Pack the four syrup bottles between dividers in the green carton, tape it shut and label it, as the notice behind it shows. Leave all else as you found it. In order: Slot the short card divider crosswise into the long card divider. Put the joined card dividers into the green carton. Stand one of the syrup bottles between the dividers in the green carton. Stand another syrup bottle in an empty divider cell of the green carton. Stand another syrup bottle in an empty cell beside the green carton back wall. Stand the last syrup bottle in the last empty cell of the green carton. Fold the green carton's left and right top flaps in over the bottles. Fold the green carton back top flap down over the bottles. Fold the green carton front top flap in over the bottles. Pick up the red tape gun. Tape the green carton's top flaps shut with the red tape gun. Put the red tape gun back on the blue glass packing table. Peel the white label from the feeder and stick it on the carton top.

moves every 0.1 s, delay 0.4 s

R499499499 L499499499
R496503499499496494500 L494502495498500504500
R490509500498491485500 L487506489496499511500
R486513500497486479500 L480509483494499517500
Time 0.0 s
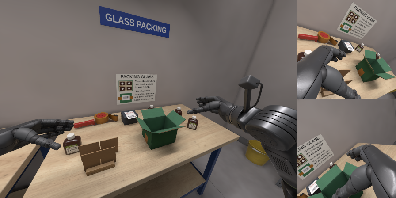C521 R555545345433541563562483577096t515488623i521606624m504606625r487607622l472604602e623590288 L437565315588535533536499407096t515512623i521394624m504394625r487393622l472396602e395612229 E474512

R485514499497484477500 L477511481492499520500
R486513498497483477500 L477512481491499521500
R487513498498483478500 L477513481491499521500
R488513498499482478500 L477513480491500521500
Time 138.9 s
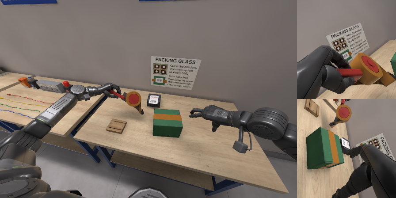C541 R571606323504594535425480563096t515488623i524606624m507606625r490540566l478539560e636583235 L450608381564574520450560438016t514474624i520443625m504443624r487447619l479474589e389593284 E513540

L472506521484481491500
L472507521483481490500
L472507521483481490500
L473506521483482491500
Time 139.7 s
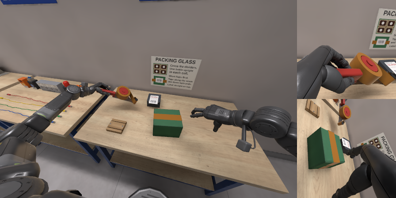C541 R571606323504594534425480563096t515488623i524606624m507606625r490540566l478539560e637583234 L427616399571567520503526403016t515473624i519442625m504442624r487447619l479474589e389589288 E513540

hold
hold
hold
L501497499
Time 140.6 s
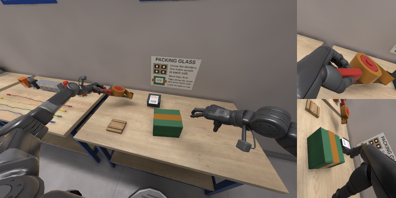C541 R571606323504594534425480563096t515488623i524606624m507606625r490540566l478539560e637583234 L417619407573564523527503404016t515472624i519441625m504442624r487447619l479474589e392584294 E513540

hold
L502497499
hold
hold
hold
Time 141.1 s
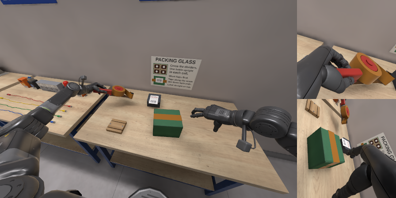C541 R572606322504594534425480563096t515488623i524606624m507606625r490540566l478539560e637583234 L418619407573564523527504404016t515472624i519441625m504442624r487447619l479474589e393584294 E513540

B500502497
B501510489
B502522476
L498498499501500499500 B503535463
B505545452
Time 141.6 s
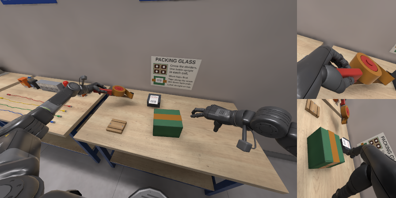C541 R572606322504594534425480563096t515488623i524606624m507606625r490540566l478539560e637583233 L418619407573564523527503404016t515472624i519441625m504442624r487447619l479474589e393584294 E513540

B506553444
B507557439
B507558438
B507555440
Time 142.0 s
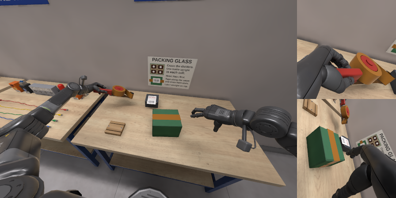C541 R571606323503594534425480563096t515488623i524606624m507606625r490540566l478539560e635583234 L417618407573564523527504404016t515472624i519441625m504442624r487447619l479474589e390584295 E513540

B506551444
B505543453
B504532465
B502520478
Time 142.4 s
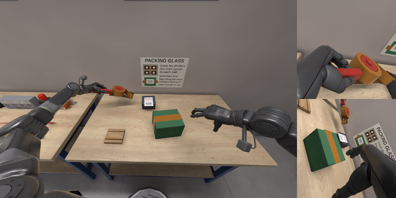C541 R572606323504594534425480563096t515488623i524606624m507606625r490540566l478539560e638583234 L418619407573564523527504404016t515472624i519441625m504442624r487447619l479474589e393584295 E513540

hold
hold
hold
R500499498
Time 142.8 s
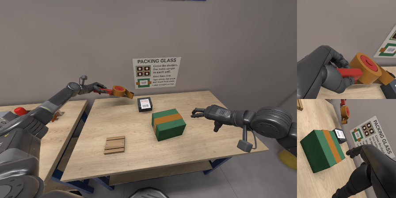C541 R573606322504594534425480563096t515488623i524606624m507606625r490540566l478539560e639582233 L419619407574564523527504404016t515472624i519441625m504442624r487447619l479474589e394584294 E513540

hold
hold
hold
hold
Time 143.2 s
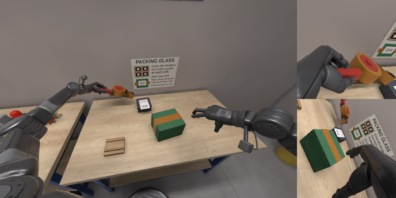C541 R572606322504594534425480563096t515488623i524606624m507606625r490540566l478539560e637582233 L418618407573564523527504404016t515472624i519441625m504442624r487447619l479474589e392584294 E513540

L502496498
hold
hold
L500504498
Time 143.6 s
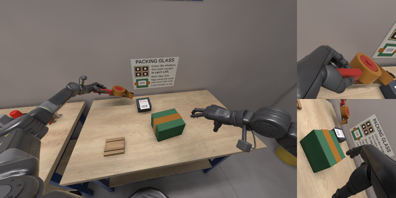C541 R572606322504594534425480563096t515488623i524606624m507606625r490540566l478539560e637583233 L418619407573564523527504404016t515472624i519441625m504442624r487447619l479474589e393584294 E513540

L500514498502501499500
L501524497503502499500
L501530496503503499500
L501529496503503500500
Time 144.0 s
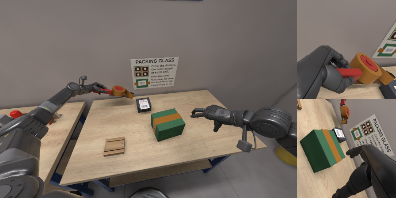C541 R572606322504594534425480563096t515488623i524606624m507606625r490540566l478539560e637583233 L418619407573564523527504404016t515472624i519441625m504442624r487447619l479474589e392584294 E513540

L501523497
L501513498502501499500
hold
hold
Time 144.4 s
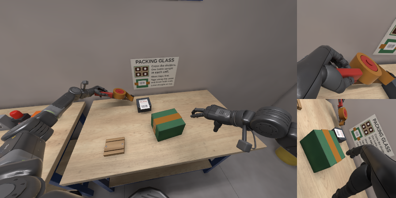C541 R572606322504594534425480563096t515488623i524606624m507606625r490540566l478539560e637583233 L418628406574563523525506403016t515472624i519441625m504442624r487447619l479474589e396590295 E513540

hold
hold
L501498499
L501503498
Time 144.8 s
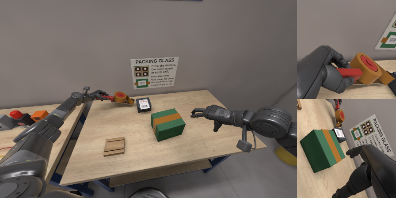C541 R572606322504594534425480563096t515488623i524606624m507606625r490540566l478539560e637583233 L418635406574563522523508403016t515472624i519441625m504442624r487447619l479474589e399594296 E513540

L501508498
L500511498
L500510499
hold
L501500499
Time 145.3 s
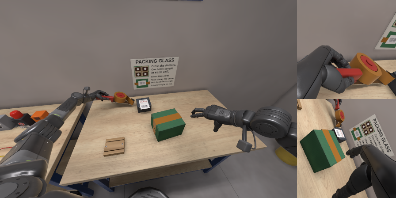C541 R572606322504594534425480563096t515488623i524606624m507606625r490540566l478539560e637583233 L418636406574563522523508403016t515472624i519441625m504442624r487447619l479474589e399594296 E513540

hold
hold
hold
L498504497498500506500t501488499i502502499m500498501r500496502l494470520
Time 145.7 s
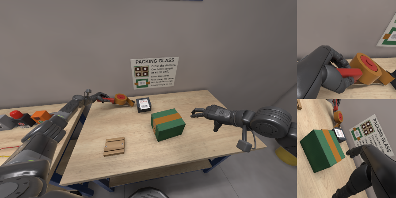C541 R572606322504594534425480563096t515488623i524606624m507606625r490540566l478539560e637583233 L418641406574563522523508403016t515472624i519441625m504442624r487447619l479474589e402596297 E513540

L496512496495500512500t501483497i501505498m500500501l493469520
L494517495494500516500t501479495i501508497m500502499r501498501l494475515
L495519495494499516500t497480494i500513496m500504498l497490504
L496519495494499517500t496482495i500513496
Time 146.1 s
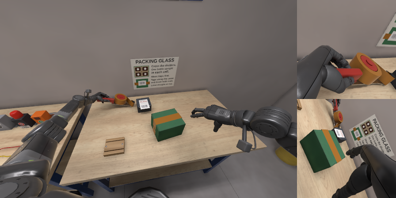C541 R571606322504594534425480563096t515488623i524606624m507606625r490540566l478539560e637583233 L418641406574564522523508403016t515472624i519441625m504442624r487447619l479474589e402596297 E513540

L495518495494499516500i500513497m500505498
L496516496495500513500i499514496
L497515497497500509500e505497507
L499515498498500505500t497480494m501505498l501502499e507501507
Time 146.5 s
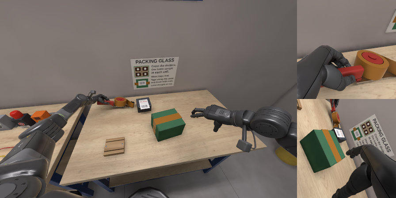C541 R572606322504594534425480563096t515488623i524606624m507606625r490540566l478539560e637583233 L415649404559579516523503403017t519469625i521436626m504439625r488443621l473444609e401594298 E513540

L500514499
L501509500
Li500509497l502502499
L500499499
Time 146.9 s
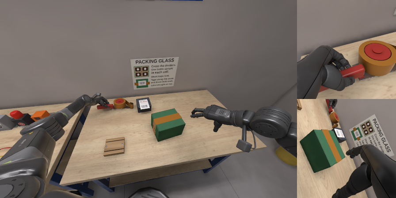C541 R571606323504594534425480563096t515488623i524606624m507606625r490540566l478539560e637583234 L413657403546588511523501403017t515472626i520439626m504440625r488441622l472442610e402593300 E513540

hold
Li500508497l501501500
L500499500499500501500t500489497i500504499m500502499r500501499
Lt499500500i499500500m500501500r500501500l499500500
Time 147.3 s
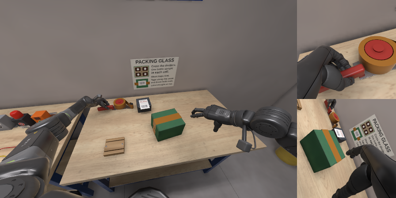C541 R571606323504594534425480563096t515488623i524606624m507606625r490540566l478539560e637583234 L413660403545588511522500403017t515472626i520440625m504440625r488441622l472442609e404594301 E513540

L500499499500499501500t500501500i500499500m500499500r500499500l500499500
Lt500501500i500498500m500498500r500498500l500498500
L500499499500500501500t500501500i500498500m500497500r500497500l501497500
L500498499t500502500i500497500m500497500r500497500l500497500
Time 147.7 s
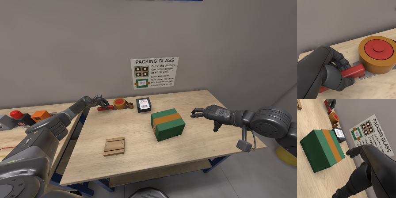C541 R571606323504594534425480563096t515488623i524606624m507606625r490540566l478539560e637583234 L413660403545589510522500403018t515473626i521440625m504440625r488441622l473442610e404594301 E513540

L501497500t500506499i500492500m500492500r500491500l499489500
L501496499t500508499i500488500m500488500r500487500l500488500
L500495499t500505499m500490500
L500494499l500492500
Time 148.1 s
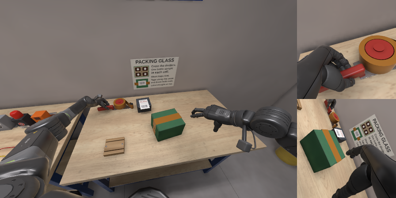C541 R571606323504594534425480563096t515488623i524606624m507606625r490540566l478539560e637583234 L413660403544589510523500403022t515475626i520438625m504438625r488438622l473440609e404593301 E513540

L500488499i501498500
L500476499t500499499
L502465498
L506458497501501500500
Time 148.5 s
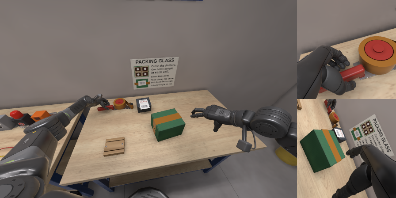C541 R571606323504594534425480563096t515488623i524606624m507606625r490540566l478539560e637583234 L413659403544589510523500403040t515482625i520426626m504426625r488426622l473428609e403593300 E513540

L517461494503501501500
L533469490506502503500
L546476486508503504500
L552479484509504504500e488489491
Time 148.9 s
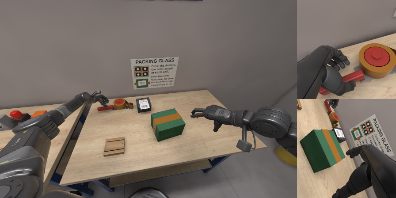C541 R572606323504594534425480563096t515488623i524606624m507606625r490540566l478539560e637583234 L413649403544589511523500403040t515481624i521425626m504426625r488425622l472423610e399589299 E513540

L552480484509503503500
L551480485509503503500
L551481485509503504500
L551480485509504504500
